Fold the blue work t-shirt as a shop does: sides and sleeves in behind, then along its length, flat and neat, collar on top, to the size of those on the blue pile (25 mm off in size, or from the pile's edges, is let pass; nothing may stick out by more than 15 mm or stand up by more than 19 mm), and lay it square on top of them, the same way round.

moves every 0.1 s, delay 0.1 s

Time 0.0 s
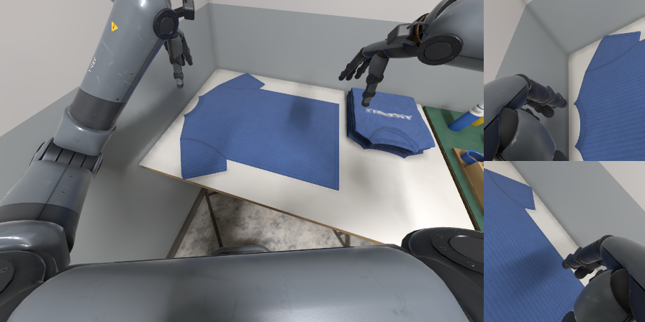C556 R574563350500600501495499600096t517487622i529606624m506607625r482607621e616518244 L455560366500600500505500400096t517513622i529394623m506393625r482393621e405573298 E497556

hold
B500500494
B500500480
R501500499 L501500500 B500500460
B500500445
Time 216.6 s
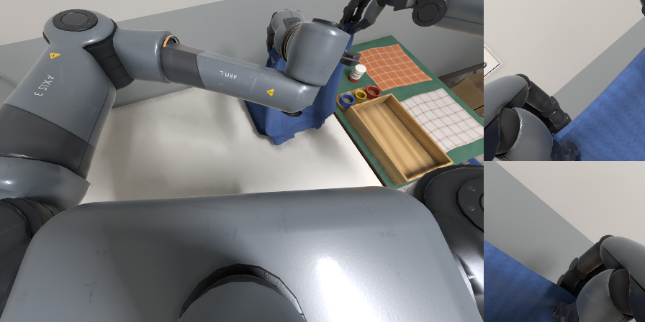C568 R570570373491597523465476591003t516540622i525558625m506560624r487555622e619522257 L523573357494588547511547412003t518460622i525440625m506441625r487448621e438547316 E497569

hold
hold
hold
hold
hold
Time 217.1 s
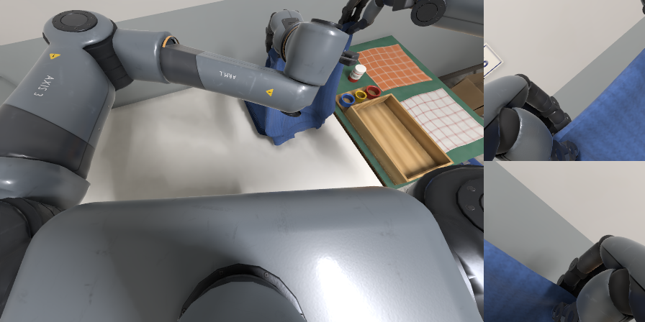C568 R569570373491597522464476590003t516540622i525558625m506560624r487555622e619522258 L522573357494588547512547412003t518460622i525440625m506441625r487448621e437547316 E497569

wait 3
E496496
E478480
E453456
E436439
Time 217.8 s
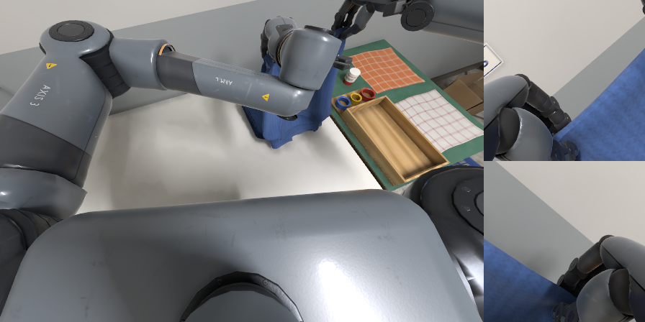C566 R563571376490597522460476589003t516540622i525558625m506560624r487555622e617523263 L517574357492588546515547413003t518460622i525440625m506441625r487448621e434547313 E494566

E438441
E459461
L500500500
hold
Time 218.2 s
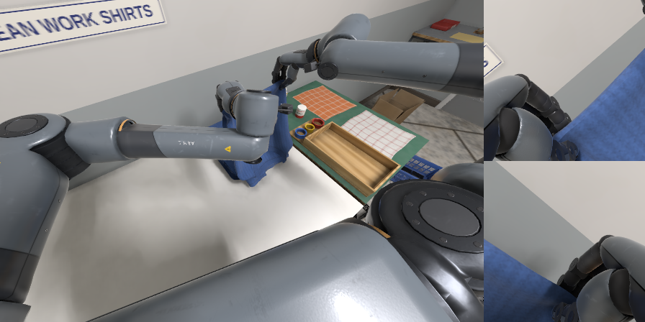C553 R528575384485597519441476577003t516540622i525558625m506560624r487555622e608527287 L488578355481588543535547419003t518460622i525440625m506441625r487448621e417551293 E481554

hold
hold
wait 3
R498501502 L498501501
R497503504 L496502504
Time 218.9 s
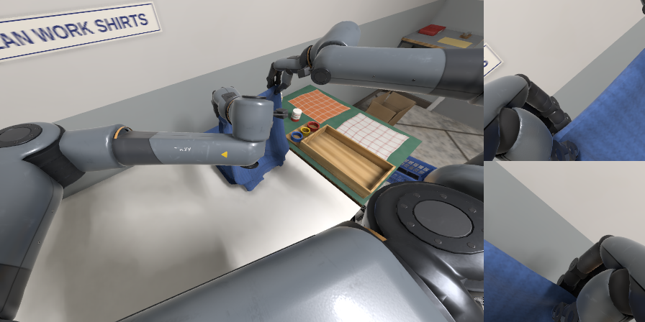C553 R526575384485597519440476576003t516540622i525558625m506560624r487555622e607527288 L486578355481588543536547420003t518460622i525440625m506441625r487448621e417551291 E480553

R495504506 L495503506499500500500
R494504507 L494504506
R493505507 L493505507
R492505508 L492505508499500499500
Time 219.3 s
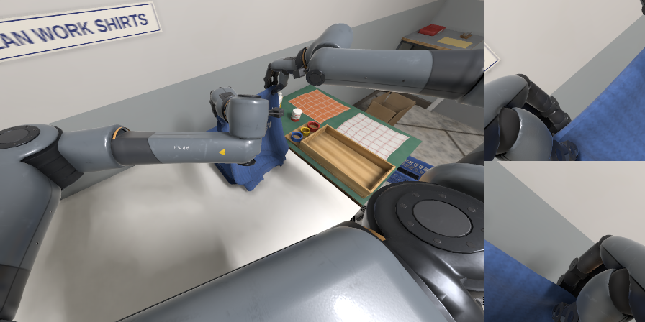C553 R524577387485597519440476576003t516540622i525558625m506560624r487555622e606528291 L484580358481589542536546419003t518460622i525440625m506441625r487448621e416552291 E480553

R492506509 L492506508
R492507510 L492506509
R491508510 L491507510499500500500
R491508511 L491508511
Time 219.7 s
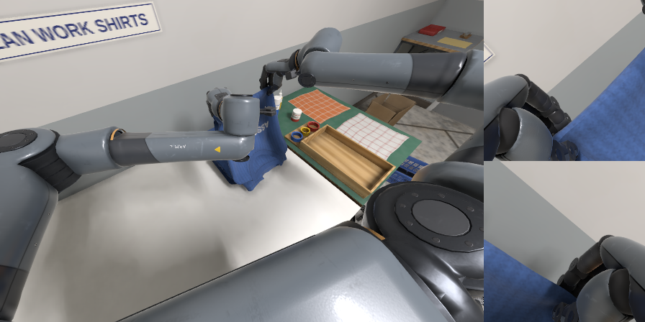C553 R521580391485597519440476576003t516540622i525558625m506560624r487555622e603530296 L481583362481589541537545419003t518460622i525440625m506441625r487448621e414553290 E480553

R491509512 L491509511499500499500
R491510512 L490510511e495499498
R490510512 L490511512499501499500e495499498
R490511512 L490510512498500499500
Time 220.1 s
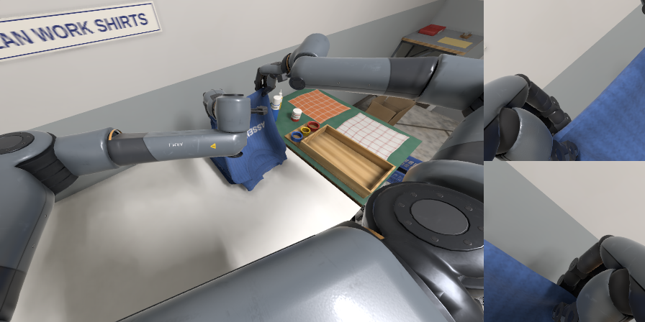C553 R517584396485597519440476576003t516540622i525558625m506560624r487555622e600533302 L477587367482590539537543418003t518460622i525440625m506441625r487448621e412554289 E480553

R490512513 L490512512
R490513513 L490513513499500499500
R490514513 L490514513499501499500
R490515513 L490514513498501499500
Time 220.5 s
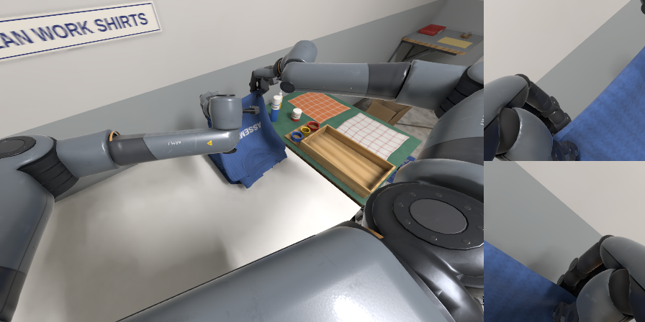C553 R512589402485597519440476576003t516540622i525558625m506560624r487555622e596537308 L473592372483591537538541417003t518460622i525440625m506441625r487448621e411555289 E480553

R491515513 L490515512498500499500
R491516513 L491515512
R491517512 L491516513499500499500
R491516512e487507511 L491516513498500499500
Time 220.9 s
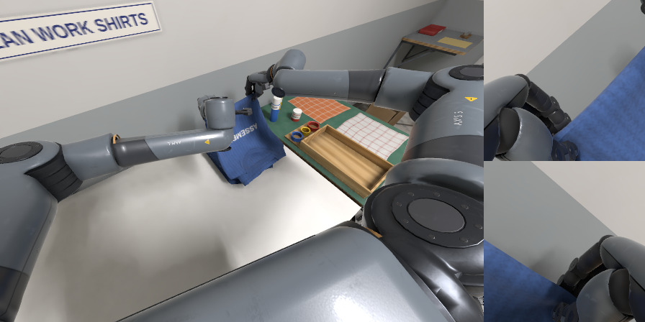C553 R508596408485597518440476576003t516540622i525558625m506560624r487555622e591541314 L469599378484592535538538416003t518460622i525440625m506441625r487448621e411558288 E480553

R491516513 L491516512498500499500
R491516513 L491516512498500499500
R492516512 L491516511e503503501
R492516511 L491515511499500499500e503503501
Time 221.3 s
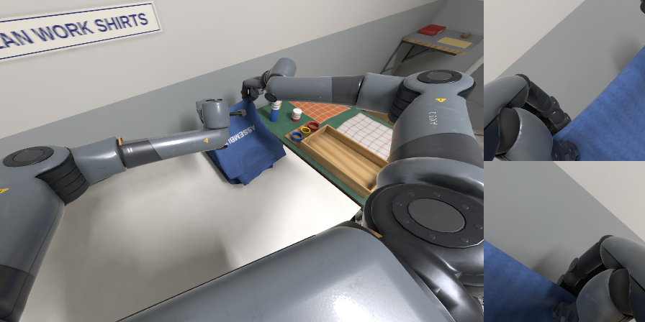C553 R504604413485597518440476576003t516540622i525558625m506560624r487555622e585545318 L465606383486594531539535415003t518460622i525440625m506441625r487448621e412561288 E480553

R492515511501501500500 L492514511499500499500e503502501
R492515511 L492514511499500499500e504505501
R492515510501501500500 L492514510499500499500
R493514510 L493514509498500499500
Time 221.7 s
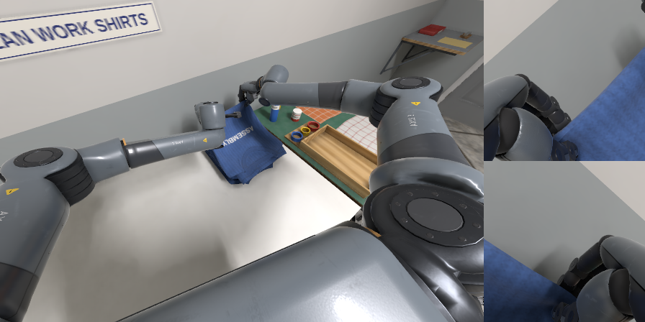C553 R501610418485597519441476577003t516540622i525558625m506560624r487555622e579550322 L462613388487595530539533414003t518460622i525440625m506441625r487448621e414562289 E480553

R493513509501501500500 L493513509
R494512508 L494512509499500500500
R494512508 L494511508
R494511508501501501500 L494511507499499499500
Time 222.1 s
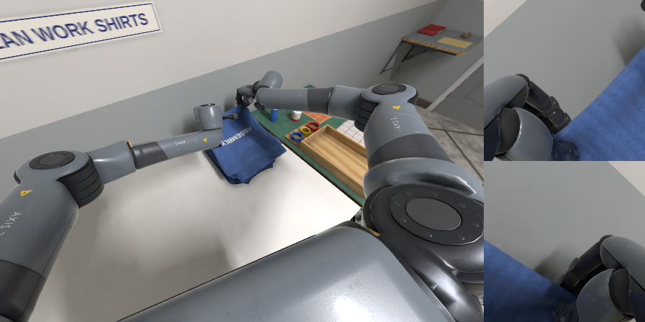C553 R498616422485597520441475577003t516540621i525558625m506560624r487555622e574554325 L459619392487595527540530413003t518460622i525440625m506441625r487448621e416565289 E480553

R495511507 L495510506
R496510506 L496509506
R496508505 L496508505499500500500
R496507505500501500500 L496507504
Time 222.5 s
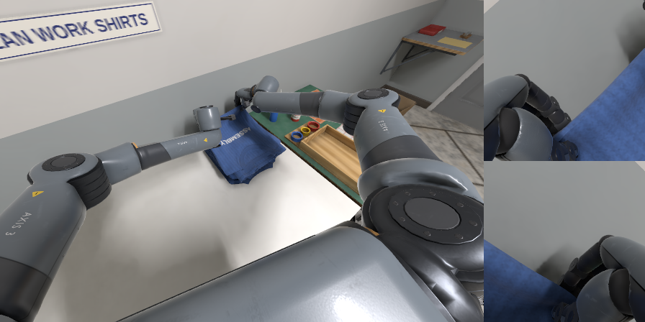C553 R496621425485597521442474577003t516540621i525558625m506560624r487555622e569558326 L457623395488596526541529413003t518460622i525440625m506441625r487448621e418567289 E480553

R497506505 L496506504
R498505504 L497505503
R498503502 L499503502
hold
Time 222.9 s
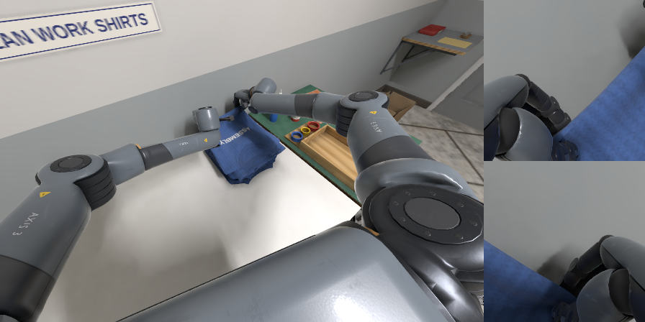C553 R495624427485597521443474578003t516540621i525558625m506560624r487555622e566560327 L455626397488596525541528413003t518460622i525440625m506441625r487448621e420568290 E480553

hold
hold
hold
R500501501 L499501501500500499500
R499502501 L498502502
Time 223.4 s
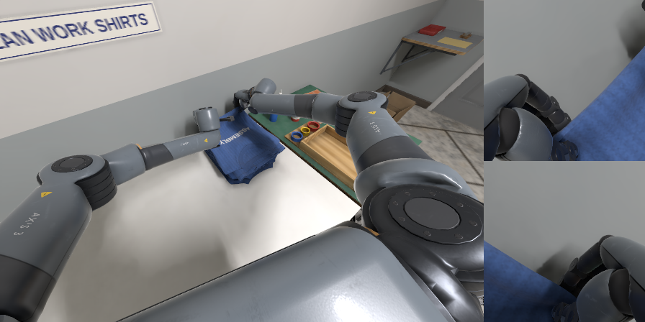C553 R495624427485597521443474578003t516540621i525558625m506560624r487555622e566560327 L456626397488596525541528413003t518460622i525440625m506441625r487448621e421569290 E480553

R498503502 L498503502
R498504503 L497503502
R498505503 L497504503499501500500
R498505503500501500500 L497504504
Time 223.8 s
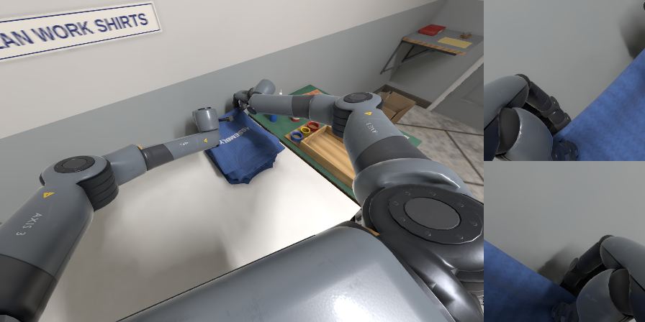C553 R494626428485597521443474578003t516540621i525558625m506560624r487555622e564561328 L455627398488596525541528413003t518460622i525440625m506441625r487448621e421569290 E480553

R497506504 L496505505
R497506504 L496505505
R496506504 L496506505
R496507505501501500500 L496506505500501500500
